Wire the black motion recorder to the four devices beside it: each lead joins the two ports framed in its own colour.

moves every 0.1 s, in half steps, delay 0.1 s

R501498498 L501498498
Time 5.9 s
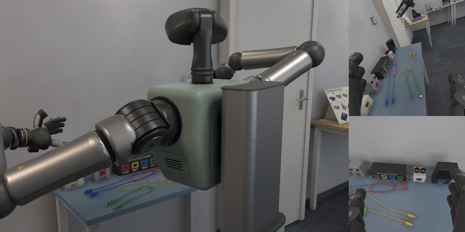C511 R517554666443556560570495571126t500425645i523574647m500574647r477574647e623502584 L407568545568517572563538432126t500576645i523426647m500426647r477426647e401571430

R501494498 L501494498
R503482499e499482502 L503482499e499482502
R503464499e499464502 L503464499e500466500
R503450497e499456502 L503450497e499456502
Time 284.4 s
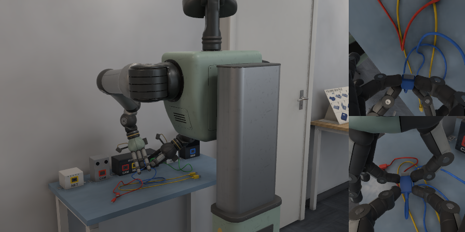C511 R466629644421557479491524597013t500483644i523599632m500514645r477600631e588596623 L459632642529593479489526596015t500519629i523422645m500486631r477422645e436526590

Rt500536477i500494505m500452461r500494505 Lt500495497m500508495
Rt500536477i500494505m500451460r500494505 Lt500495498m500508496
Ri500493505r500493505 Lt500494497m500509495
Ri500493504r500493504 Lm500510495
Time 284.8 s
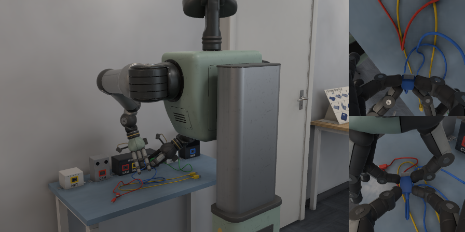C511 R466629644421557479491524597012t500484643i523593638m500514645r477593637e588596623 L459632642529593479489526596015t500519629i523422645m500487630r477422645e436526590

Ri500496503r500493504 Lt500492496m500512493
Ri500495503r500493504 Lm500513493
Ri500494503r500493504 Lt500491496m500514492
Ri500498501r500493504 Lt500493497m500511494
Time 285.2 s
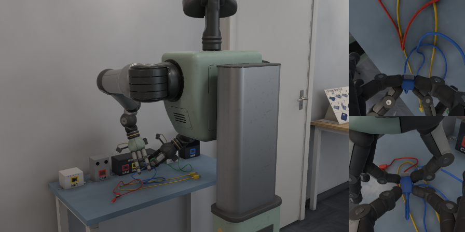C511 R466629644421557479491524597012t500484643i523585642m500514645r477585642e588596623 L459632642529593479489526596014t500519628i523422645m500487630r477422645e436526590

Ri500498501r500493503 Lt500498499m500504498
Ri500497502 Lt500501500m500499500
hold
Lt500501500m500499500
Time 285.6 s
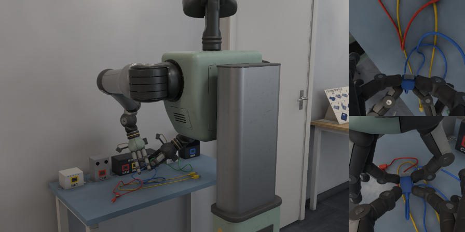C511 R466629644421557479491524597012t500484643i523582644m500514645r477578645e588596623 L459632642529593479489526596017t500521629i523422645m500486631r477422645e436526590

Ri500500499 Lt500501500m500499500
Lt500503500m500497500
R500498496i500500499 Lt500507500i500492496m500492500r500492496
Ri500497501 Lt500511501i500486492m500489500r500486492
Lt500507501i500481488r500483489
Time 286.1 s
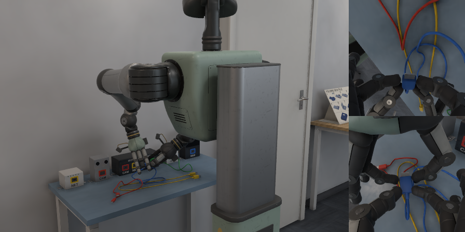C511 R466629644421557479492524597012t500484643i523581643m500514645r477577645e588596623 L459632641529593479489526596026t500525629i523418644m500481631r477419644e436526590

Lt500502500i500485489m500495500r500487491
Li500489492r500489492
Lt500498500i500493495r500491494
Li500496497r500495496
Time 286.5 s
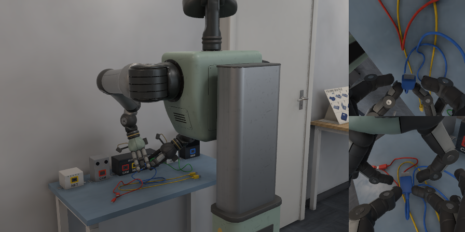C511 R466629644421557479492524597012t500484643i523578645m500514645r477577645e588596623 L459632641529593479489526596037t500529629i523400631m500474631r477402633e436526590

Lr500497497
hold
L498496496i500499499
L498492498
